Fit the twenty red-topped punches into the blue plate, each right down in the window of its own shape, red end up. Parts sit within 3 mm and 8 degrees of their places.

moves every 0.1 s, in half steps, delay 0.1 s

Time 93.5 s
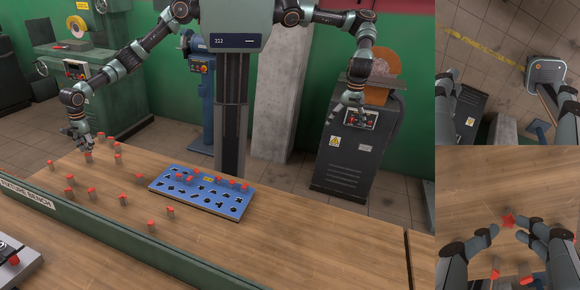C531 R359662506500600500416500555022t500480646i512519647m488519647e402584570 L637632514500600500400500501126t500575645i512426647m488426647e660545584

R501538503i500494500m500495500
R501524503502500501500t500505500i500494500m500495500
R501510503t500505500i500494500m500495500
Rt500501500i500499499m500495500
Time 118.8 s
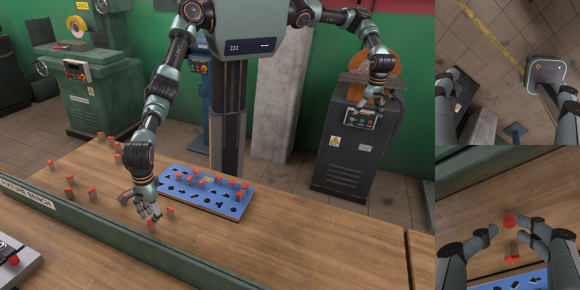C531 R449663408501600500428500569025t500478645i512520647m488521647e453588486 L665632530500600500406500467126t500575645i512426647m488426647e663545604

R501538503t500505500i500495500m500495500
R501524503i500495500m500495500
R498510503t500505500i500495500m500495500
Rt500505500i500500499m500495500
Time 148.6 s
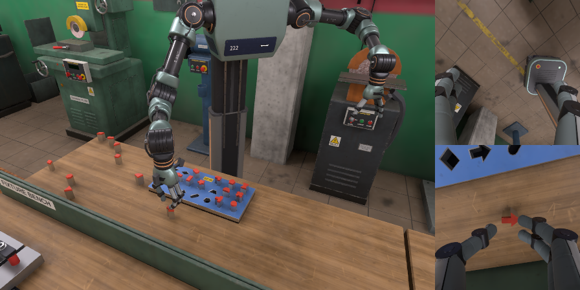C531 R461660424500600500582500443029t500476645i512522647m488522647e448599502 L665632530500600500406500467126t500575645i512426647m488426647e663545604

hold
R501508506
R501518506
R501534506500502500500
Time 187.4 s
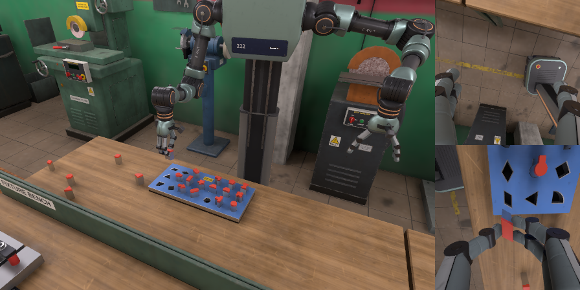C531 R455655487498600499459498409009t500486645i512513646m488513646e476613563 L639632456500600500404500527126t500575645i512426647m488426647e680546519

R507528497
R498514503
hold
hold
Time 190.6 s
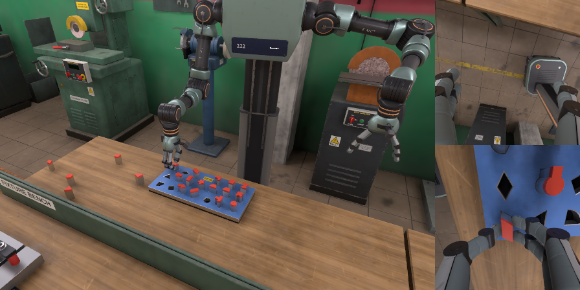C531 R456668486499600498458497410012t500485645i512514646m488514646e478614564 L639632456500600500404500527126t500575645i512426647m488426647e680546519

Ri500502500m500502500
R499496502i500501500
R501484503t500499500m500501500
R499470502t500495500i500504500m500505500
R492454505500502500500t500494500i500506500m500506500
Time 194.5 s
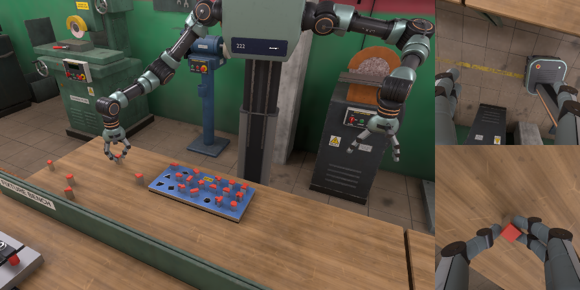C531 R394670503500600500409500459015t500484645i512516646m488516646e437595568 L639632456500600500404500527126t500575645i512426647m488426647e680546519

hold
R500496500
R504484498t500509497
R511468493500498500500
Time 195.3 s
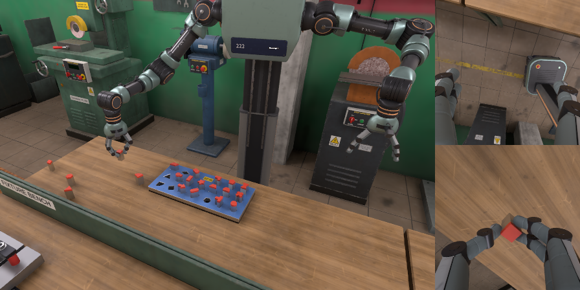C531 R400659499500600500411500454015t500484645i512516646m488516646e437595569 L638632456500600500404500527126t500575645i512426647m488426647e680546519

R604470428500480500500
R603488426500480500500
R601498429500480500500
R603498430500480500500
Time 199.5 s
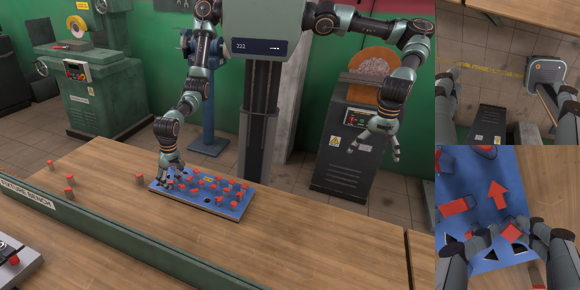C531 R458668457500600497435498424022t500480645i512519647m488519646e479604536 L639632456500600500404500527126t500575645i512426647m488426647e680546519

R496462502
R491448506500496500500
R470452514500484500500
R442472525501468498500
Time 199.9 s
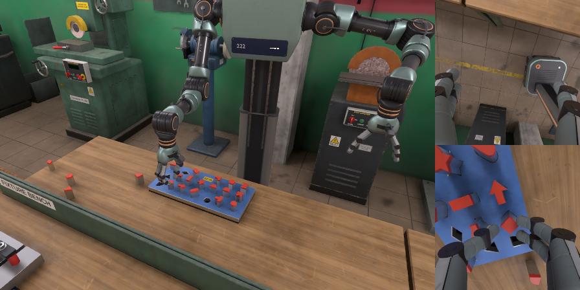C531 R458661457499600497435497424023t500480645i512520647m488520646e479604536 L639632456500600500404500527126t500575645i512426647m488426647e680546519

R410490534503452499500
R387498540503440499500
R382500544502436501500
R395498540502442501500
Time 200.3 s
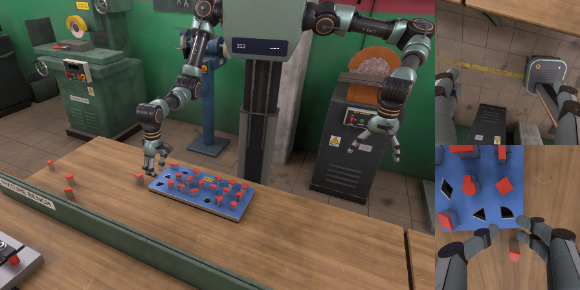C531 R438658464500600499467499406023t500480645i512520647m488520646e463602541 L639632456500600500404500527126t500575645i512426647m488426647e680546519

R422502531502456501500
R453508518502472501500
R479512511500486500500
R492506505
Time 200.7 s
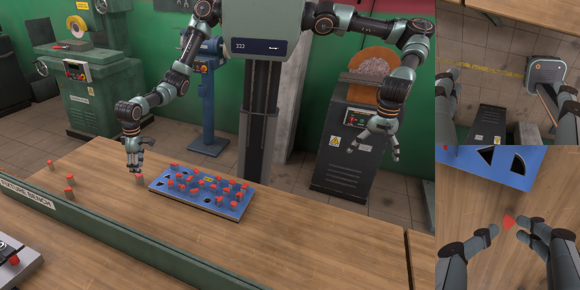C531 R424659469500600500495500400023t500480645i512520647m488520646e456600543 L638632456500600500404500527126t500575645i512426647m488426647e680546519

hold
hold
hold
R501506503
R502516501502500501500
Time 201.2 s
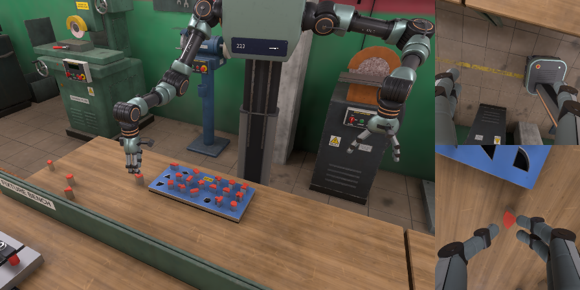C531 R424660470500600500495500400023t500480645i512520647m488520646e456600543 L639632456500600500404500527126t500575645i512426647m488426647e680546519

R502534501
R501542503t500503500i500496500m500496500
R501540503t500504500i500495500m500495500
R501526503t500504500i500495500
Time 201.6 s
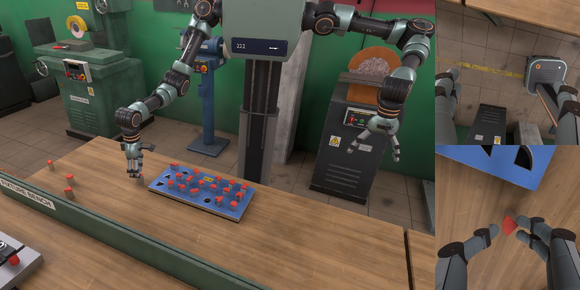C531 R424666470500600501495501400023t500480645i512520647m488519646e457600542 L639632456500600500404500527126t500575645i512426647m488426647e680546519

Rt500504500i500495500m500495500
Rt500504500i500495500m500495500
Rt500504500i500495500m500501500
Rt500501500i500499500m500499500
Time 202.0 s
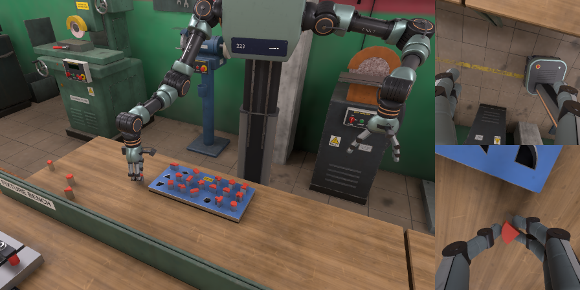C531 R424669470500600500495500400013t500484646i512514647m488514647e457600541 L639632456500600500404500527126t500575645i512426647m488426647e680546519

R498500503t500504498i500497498m500496498
Rt500508496i500494497m500492497
Rt500507497
R499498502
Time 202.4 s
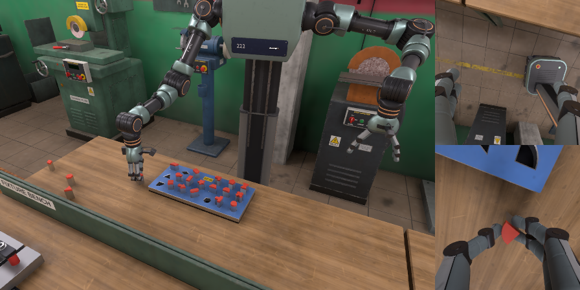C531 R424669470500600501495501400011t500485645i512513646m488514646e457600541 L639632456500600500404500527126t500575645i512426647m488426647e680546519

Rm500494498
hold
R502496501
R502484501500506500500
R504466500500516500500
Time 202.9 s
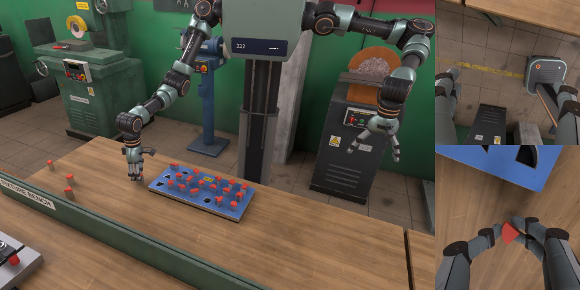C531 R424669470500600501495500400011t500485645i512513646m488514646e457600541 L639632456500600500404500527126t500575645i512426647m488426647e680546519

R508438498499538502500
R515420498500558500500
R521426497500576500500t500508497i500494498m500493498
R523446493500588500500t500509497i500493498
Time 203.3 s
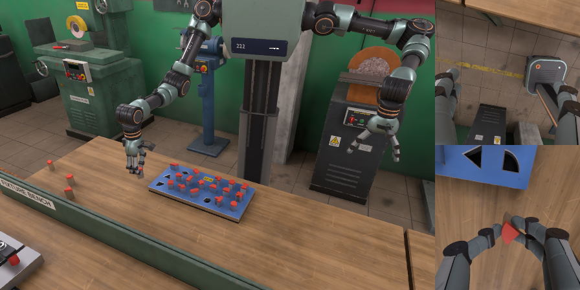C531 R426657469500600501465500406011t500485645i512513646m488514646e457600542 L639632456500600500404500527126t500575645i512426647m488426647e680546519

R527472491500592500500t500510496i500492497m500492497
R525488490500596500500
R526498493500596500500m500491497
R525498494498594499500
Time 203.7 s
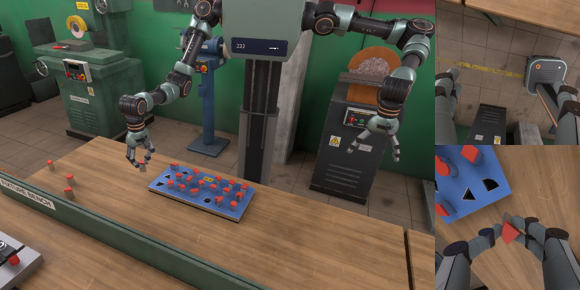C531 R432652467500600501415500447010t500486645i512513646m488513646e460601540 L639632456500600500404500527126t500575645i512426647m488426647e680546519

R525498494500594500500
R525498494500594500500
R526498493500592500500
R525498494500594500500
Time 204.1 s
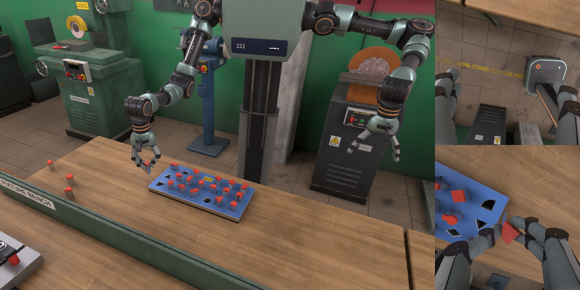C531 R436652465500600501400500502010t500486645i512513646m488513647e463601539 L639632456500600500404500527126t500575645i512426647m488426647e680546519

R526498493500594500500
R523496493500594500500
R523498493500594500500
R523502493500588500500
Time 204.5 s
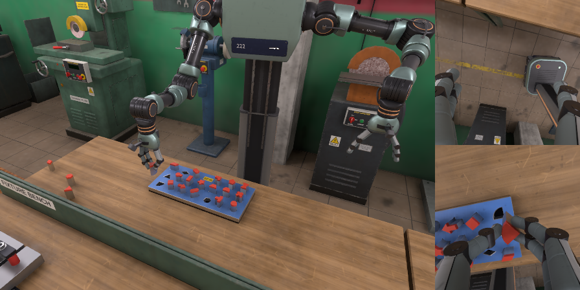C531 R442652463501600501428500569010t500486645i512513646m488513647e467602538 L639632456500600500404500527126t500575645i512426647m488426647e680546519

R519520496500570500500
R513534499500550500500
R506536501499528502500
R501528503
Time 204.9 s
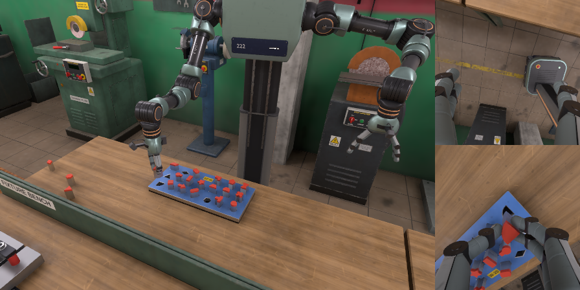C531 R446657462501600501465500594010t500486645i512513646m488513647e470603537 L639632456500600500404500527126t500575645i512426647m488426647e680546519

R501514503
R499502502498500499500
hold
hold
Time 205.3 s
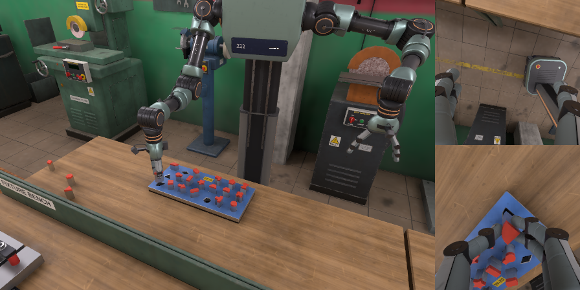C531 R446660462501600500468500595010t500486645i512513646m488513647e470603538 L639632456500600500404500527126t500575645i512426647m488426647e680546519

R499502502503500499500
R499506502
R499510502503498499500
R499510502503498499500
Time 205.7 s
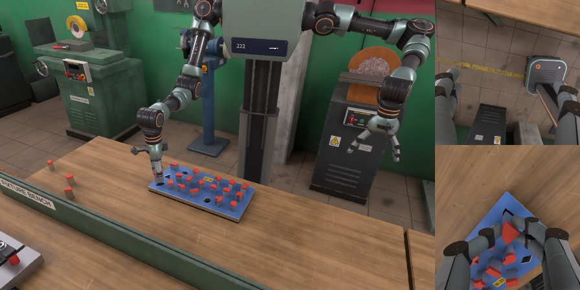C531 R446661461501600501468499595010t500486645i512513646m488513647e470602536 L639632456500600500404500527126t500575645i512426647m488426647e680546519

R499510502
R499508502
R499510502
R501510503
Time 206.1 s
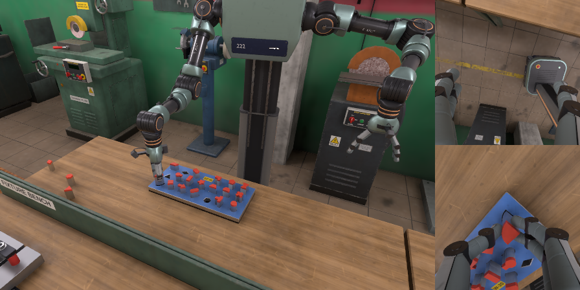C531 R446664461501600503467498594010t500486645i512513646m488513647e470602536 L639632456500600500404500527126t500575645i512426647m488426647e680546519

R499512502
R498514503
R498510503
R499506502
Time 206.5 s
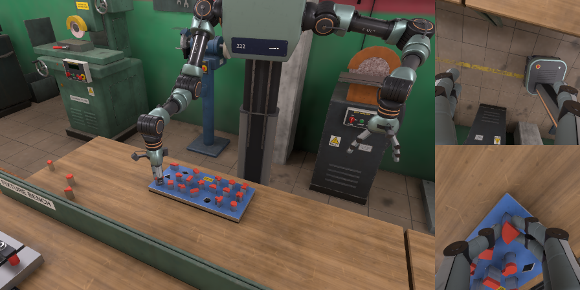C531 R446667461501600503467498594010t500486645i512513646m488513647e470602535 L639632456500600500404500527126t500575645i512426647m488426647e680546519

hold
hold
hold
R500500504t500507497i500494498m500494497
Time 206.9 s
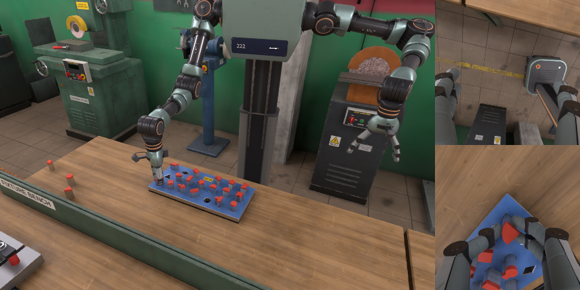C531 R446667461501600502467498594010t500486645i512513646m488513647e470601535 L639632456500600500404500527126t500575645i512426647m488426647e680546519

Rt500502499i500498499m500498499
R498498503t500499500i500501500m500501500
Rt500498500i500502500m500502500
Rt500497500i500503500m500503500
hold
Ri500502500m500502500
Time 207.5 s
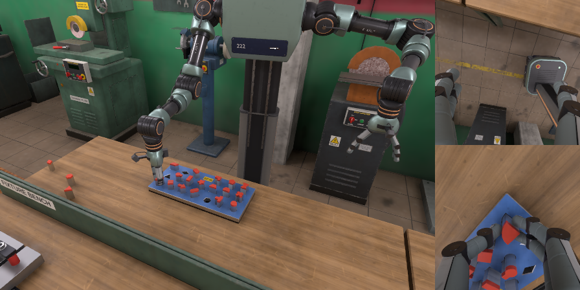C531 R446667461501600503467498594016t500483645i512515646m488516647e470602535 L639632456500600500404500527126t500575645i512426647m488426647e680546519

Rt500500499
R501496503t500500501i500502500m500501500
R501480503497500501500
R501462503494498501500t500499501
R498452503
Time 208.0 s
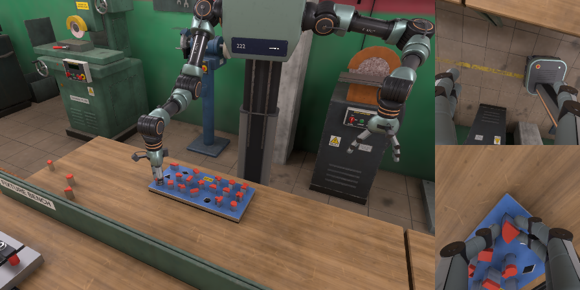C531 R446666461501600502467498594018t500482645i512517646m488518647e471602536 L639632456500600500404500527126t500575645i512426647m488426647e680546519

R500454504
R498468503
hold
hold
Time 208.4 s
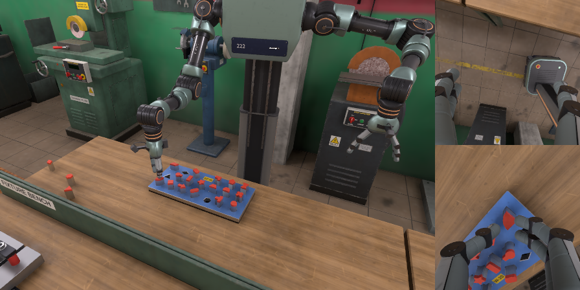C531 R446657461500600500466500594019t500481646i512518646m488518647e470603537 L639632456500600500404500527126t500575645i512426647m488426647e680546519

hold
B500499500
B501492506
B501480518
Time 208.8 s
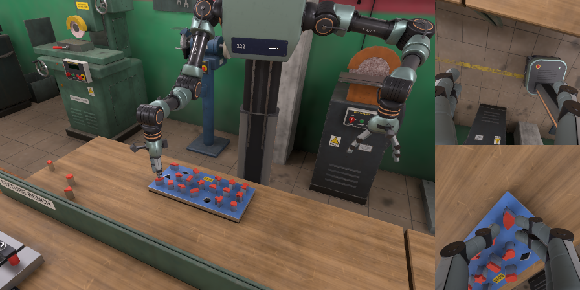C531 R446658461500600500466500594019t500481646i512518646m488518647e469603537 L639632456500600500404500527126t500575645i512426647m488426647e679546520

B502466532
B503453544
B504443552
B505438557
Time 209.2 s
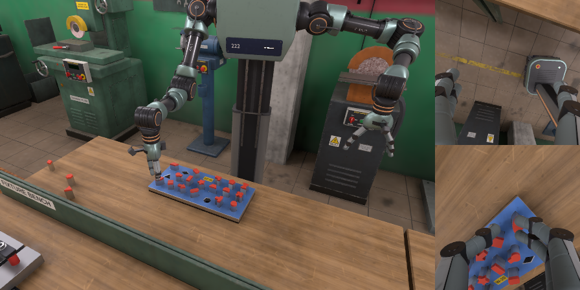C531 R443657454500600500457500590019t500481646i512518646m488518647e457603531 L636632469500600500402499518126t500575645i512426647m488426647e668546538

B506435560
B506437559
B505443554
R504498500 B504453546
